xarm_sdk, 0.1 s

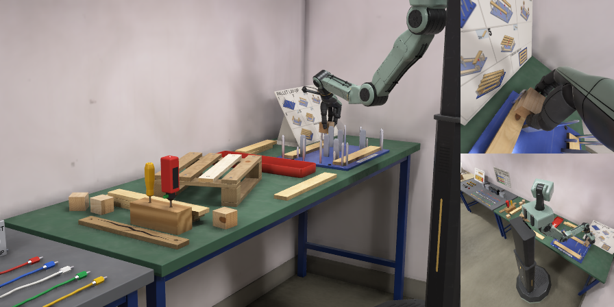R 739 -184 964, 1 1 -100, 30 -96 0, 49, tips 19 20 149, 31 88 150, 8 88 150, -13 51 67. Base. Camera -1452 2140 1496, 77 -60 -21, -62 -79 0
arm.set_servo_cartesian([739.5, -184.5, 963.9, -179.8, -0.7, 17.2])
arm.set_gripper_position(364)
arm.move_thumb(19.2, 19.8, 148.7)
arm.move_index(30.9, 88.2, 150.3)
arm.move_middle(8.0, 88.3, 149.9)
arm.move_ring(-13.5, 51.5, 67.3)
base.move(0.0, 0.0, 0.0)

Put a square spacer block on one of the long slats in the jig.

arm.set_servo_cartesian([739.6, -184.5, 936.8, -179.9, -0.9, 17.2])
arm.set_gripper_position(252)
arm.move_thumb(21.1, 41.8, 144.8)
arm.move_index(29.8, 76.5, 148.1)
arm.move_middle(7.5, 78.3, 146.9)
arm.move_ring(-13.5, 51.2, 67.0)
